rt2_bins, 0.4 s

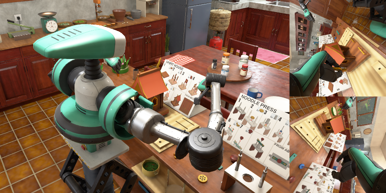R 456 -254 411, 61 -11 -78, 17 99 0, 20, tips 15 22 124, 15 71 126, 7 43 74, -10 40 66, -22 39 60. L 430 464 296, 48 0 -88, 0 100 0, 0, tips 15 -35 124, 17 -51 125, 7 -45 63, -10 -43 55, -22 -42 50. Base. Camera -404 -794 986, 56 66 -51, 76 -65 0

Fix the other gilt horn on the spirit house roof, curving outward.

0 128 128 128 128 128 128 200 128 128 128 128 128 128 128 128 128 128 128 128 128 128 128 138 95 187 129 132 132 255 128 128 128 128 128 128 128 128 128 128 128 128 128 128 128 128 128 128
